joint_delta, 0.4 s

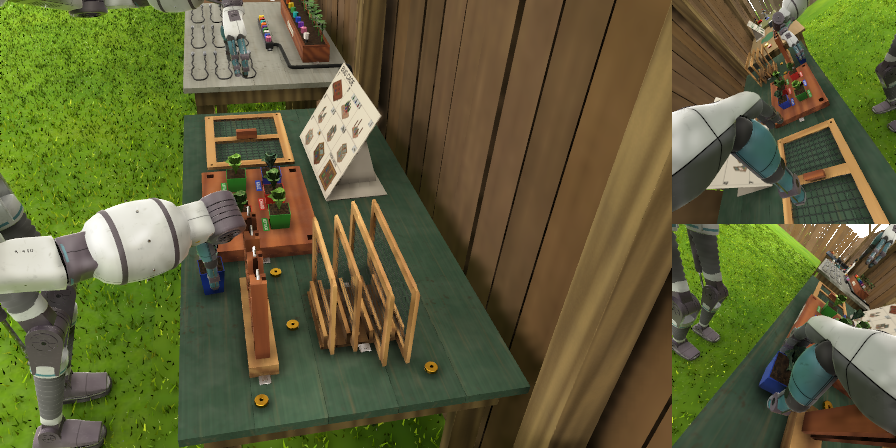R joints 29 52 -35 95 91 -75 -77, 525 -300 63, -1 1 -100, -10 99 1, 80, tips 21 8 153, 34 108 155, 9 108 154. L joints 51 60 -35 82 102 -85 -69, 641 455 277, 0 0 -100, -17 99 0, 119, tips 22 14 152, 30 -130 154, 6 -130 154. Torso joints 564. Base. Camera 570 -1377 939, 18 79 -58, 98 -20 3

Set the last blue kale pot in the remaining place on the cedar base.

R499500500500498501499489t500507500i500495500m500495500 B500500500
